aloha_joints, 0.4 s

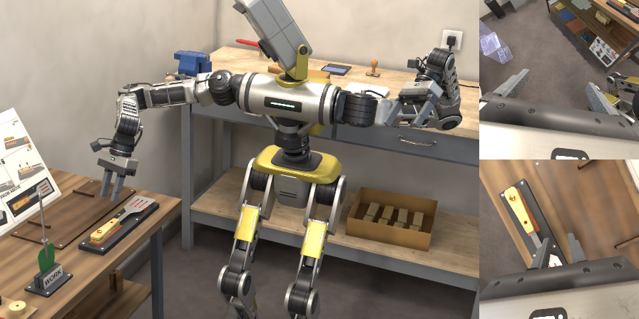R joints 52 72 -51 109 -117 79 48, 474 -387 78, 38 -10 -92, -26 -97 0, 34. L joints 105 133 -45 133 -44 89 -33, 193 366 339, 68 -29 -68, -62 -71 -32, 110. Torso joints 329. Base. Camera 1888 572 960, -85 -34 -41, -38 92 3
[1.836, 2.319, -0.790, 2.322, -0.775, 1.556, -0.579, 1.00, 0.904, 1.265, -0.897, 1.897, -2.039, 1.380, 0.840, 0.31, 0.329, 0.000, 0.000, 0.000]

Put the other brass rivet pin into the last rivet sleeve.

[1.836, 2.319, -0.790, 2.322, -0.775, 1.556, -0.579, 1.00, 0.758, 1.642, -0.913, 2.151, -1.947, 1.173, 0.980, 0.31, 0.329, 0.000, 0.000, 0.000]
